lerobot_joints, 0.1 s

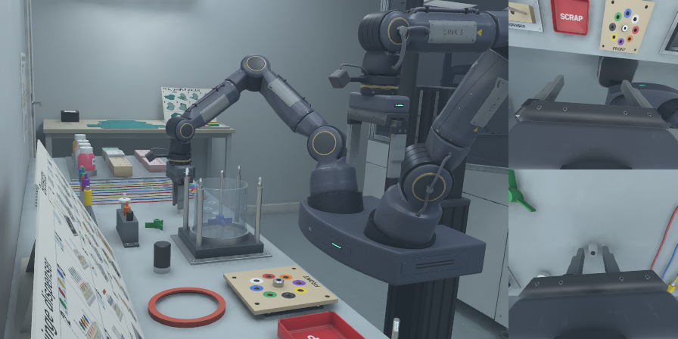R joints 44 39 35 96 -50 57 10, 467 -363 31, 0 0 -100, 9 -100 0, 34. L joints -27 -13 -28 105 -26 87 1, 307 342 282, 0 0 -100, 1 -100 0, 110. Torso joints 525. Base. Camera 838 1057 432, -39 -90 -19, -92 39 5
{"right_j1.pos": 44.0, "right_j2.pos": 38.6, "right_j3.pos": 35.2, "right_j4.pos": 95.5, "right_j5.pos": -50.3, "right_j6.pos": 57.0, "right_j7.pos": 9.7, "right_grip.pos": 31, "left_j1.pos": -26.6, "left_j2.pos": -12.6, "left_j3.pos": -28.2, "left_j4.pos": 104.7, "left_j5.pos": -25.9, "left_j6.pos": 86.6, "left_j7.pos": 1.1, "left_grip.pos": 100, "t1.pos": 525.0, "forward.pos": 0.0, "left.pos": 0.0, "turn_left.pos": 0.0}

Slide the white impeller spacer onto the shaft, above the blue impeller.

{"right_j1.pos": 43.8, "right_j2.pos": 38.7, "right_j3.pos": 35.0, "right_j4.pos": 95.5, "right_j5.pos": -50.4, "right_j6.pos": 56.8, "right_j7.pos": 9.9, "right_grip.pos": 0, "left_j1.pos": -26.6, "left_j2.pos": -12.6, "left_j3.pos": -28.2, "left_j4.pos": 104.7, "left_j5.pos": -25.9, "left_j6.pos": 86.6, "left_j7.pos": 1.1, "left_grip.pos": 100, "t1.pos": 525.0, "forward.pos": 0.1, "left.pos": 0.0, "turn_left.pos": 0.0}
